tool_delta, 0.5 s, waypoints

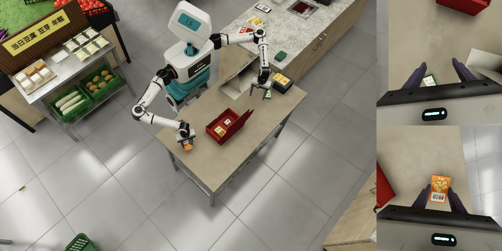R -129 1614 723, 0 100 -1, -95 0 -32, 54. L 405 1548 1075, -4 100 -6, -91 -1 40, 85. Base. Camera 1664, -7 88 48, 100 8 0

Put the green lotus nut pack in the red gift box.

R500500466500499500486 L381441524502494477495 B500500500
